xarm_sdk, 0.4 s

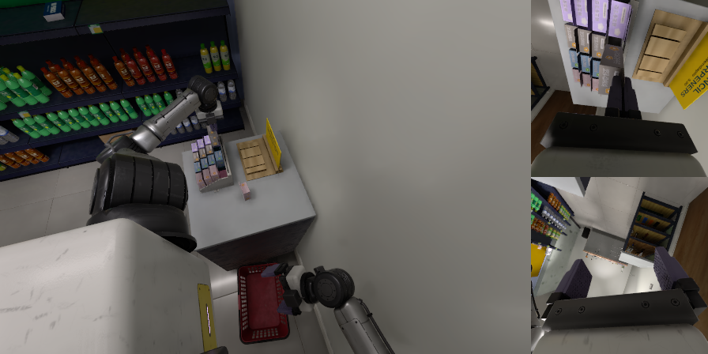R 210 72 241, -71 19 -68, 18 -88 -44, 94. L 135 705 255, -1 0 -100, 100 1 -1, 1. Base. Head 74 60. Camera 178 64 895, 13 48 -87, 96 -27 0
right.set_servo_cartesian([209.8, 72.3, 240.9, -147.0, 36.3, 32.9])
right.set_gripper_position(850)
left.set_servo_cartesian([135.3, 705.3, 254.9, -179.7, 0.0, 90.7])
left.set_gripper_position(9)
base.move(0.0, 0.0, 0.0)
head.move(74.5, 60.3)

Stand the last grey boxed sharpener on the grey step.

right.set_servo_cartesian([209.8, 72.1, 240.9, -147.0, 36.3, 32.9])
left.set_servo_cartesian([135.1, 704.1, 190.5, -180.3, -0.3, 90.7])
left.set_gripper_position(17)
base.move(-0.2, 0.0, 0.0)
